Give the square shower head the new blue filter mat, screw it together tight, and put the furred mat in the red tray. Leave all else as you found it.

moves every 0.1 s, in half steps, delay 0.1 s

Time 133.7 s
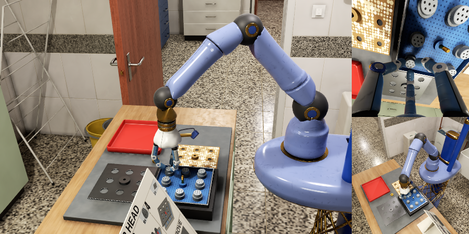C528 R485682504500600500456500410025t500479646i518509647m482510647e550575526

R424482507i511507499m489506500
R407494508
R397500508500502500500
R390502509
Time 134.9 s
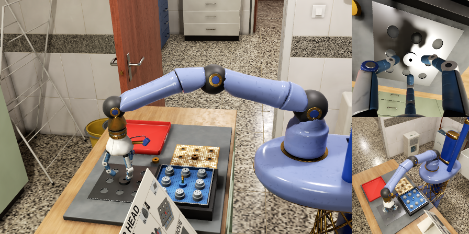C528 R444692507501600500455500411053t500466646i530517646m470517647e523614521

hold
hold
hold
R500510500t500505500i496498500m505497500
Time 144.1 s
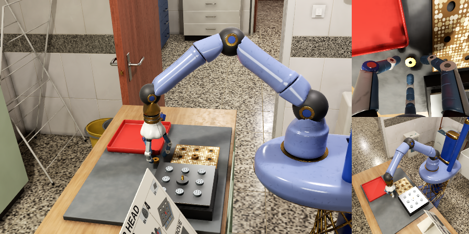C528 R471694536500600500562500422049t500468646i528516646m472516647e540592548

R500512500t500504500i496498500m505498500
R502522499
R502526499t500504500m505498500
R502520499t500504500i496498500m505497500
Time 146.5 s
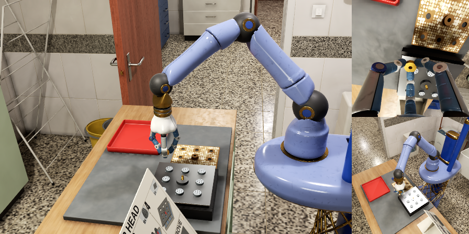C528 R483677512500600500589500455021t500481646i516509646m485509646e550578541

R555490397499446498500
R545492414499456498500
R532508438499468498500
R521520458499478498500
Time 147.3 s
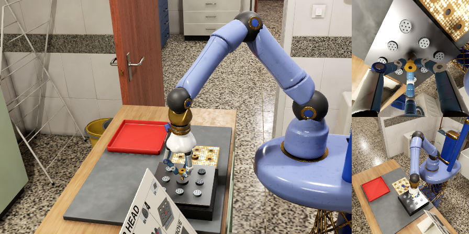C528 R496678488500600500600500496021t500481646i516509646m485509646e551576534

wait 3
R498508501
R498514501
R498512501
Ri487495494m513491492
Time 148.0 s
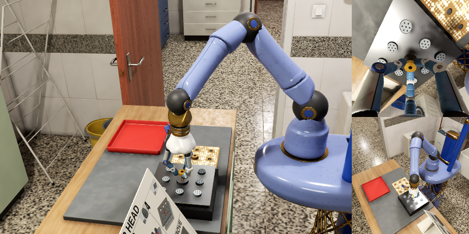C528 R496679488500600500600500496021t500481646i516509646m485509646e550577534

hold
hold
R500506500
R500512500500502500500
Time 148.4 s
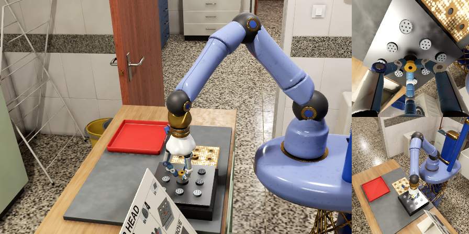C528 R496680488500600500600500496021t500481646i515510646m484508646e549577534

R500510500500522500500i489493494
R500502500500546500500
R500498500500580500500
R498500501500606500500
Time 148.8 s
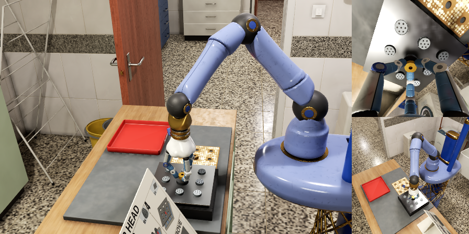C528 R496682488500600500598500480021t500482646i516510646m484509646e549577532

R498498501500618500500
R500498500500622500500
R500498500500622500500
R500498500500622500500
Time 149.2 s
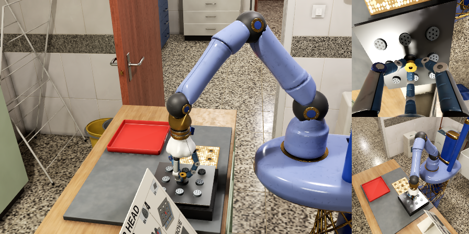C528 R496682488500600500552500415021t500482646i517509646m485509646e552574526

R498498501498622501500i487495494
R498498501498622501500
R500498500500622500500
R500498500499622498500
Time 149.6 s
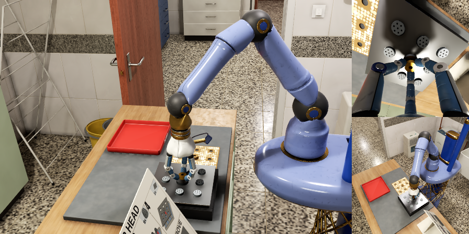C528 R496682488500600500466500406021t500482646i517509646m485509646e554572519

R498498501500622500500
R497498499500622500500
R497498499498620501500
R498498501498620501500
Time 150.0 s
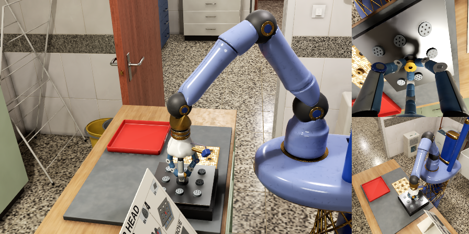C528 R496682488500600500405500468021t500481646i517509646m485509646e556571513

R500498500500622500500t500511495i486497494m512491493
R498498501500622500500
R498498501500622500500
R498498501498622501500
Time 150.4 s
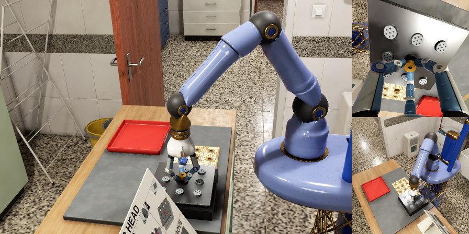C528 R496682488500600500415500553021t500481646i516509646m484508646e558570507

R498498501498622501500i488496495m514492493
R500498500500622500500
R500500500500622500500
R500500500500622500500
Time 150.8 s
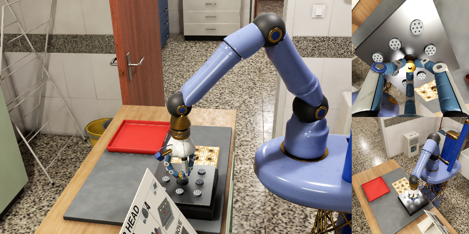C528 R496682488500600500487500599021t500481646i515510646m484509647e559570502

R500498500500620500500
R500500500500614500500
R500498500500574500500
R500498500500528500500
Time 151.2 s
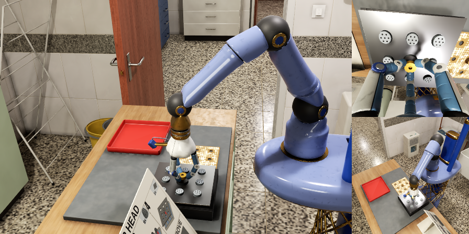C528 R496682488500600500568500574021t500482646i515510646m484510647e561571496

hold
hold
R500500500500502500500t500507497i491496496m511493495
R500500500500506500500t500502499i497498499m504497499
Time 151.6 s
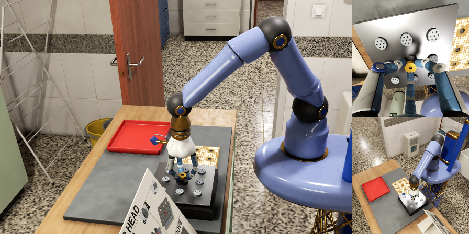C528 R496682488500600500576500565021t500482646i515510646m484510647e561571495

Rt500499500i501500500m499500500
R500500500500496500500t500499500i501501500m499500500
R500500500500468500500t500498500i501501500m498501500
R500500500500436500500t500498500i502502500
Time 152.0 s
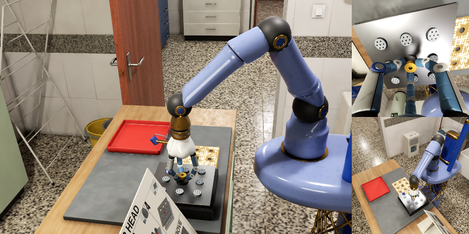C528 R496682488500600500576500565024t500480646i517511647m482510647e561571495

R500498500500408500500t500496500i503502500m497502500
R500498500500388500500t500497500
R499500503501382502500
R499500503501380502500t500499500i502500500
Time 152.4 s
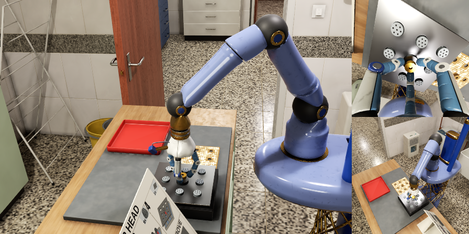C528 R496682488500600500516500599031t500477646i520513647m480512647e560571499

R501500502500378500500t500499500m499500499
R502500499502378499500
R500500500502380499500
R500498500500380500500t500499500
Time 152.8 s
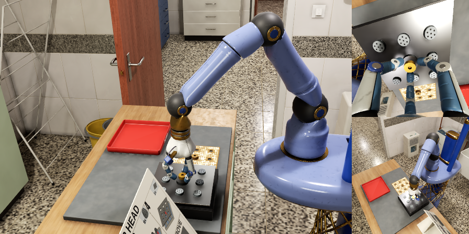C528 R496682488500600500433500575033t500476646i521512647m479512646e559570505

R500500500500380500500
R501500502500380500500
R500500500500380500500
R500500500500380500500
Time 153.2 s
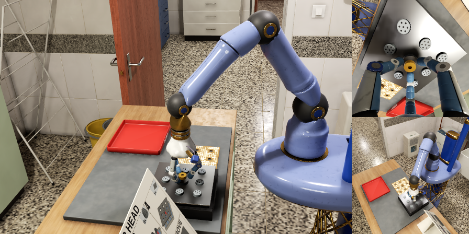C528 R496682488500600500400500497034t500475646i521512647m478512646e557570510

R500500500500378500500
R500500500502380499500
R501500502503380501500
R500500500501380502500
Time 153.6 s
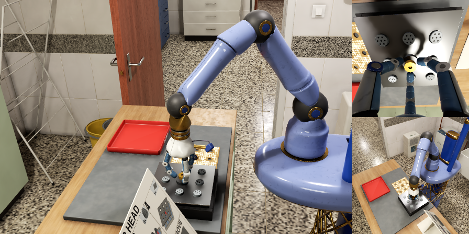C528 R496682488500600500439500421034t500475646i521512647m478512646e555571516

R500498500500380500500e488508538
R500500500500380500500
R501500502500380500500
R500500500500378500500
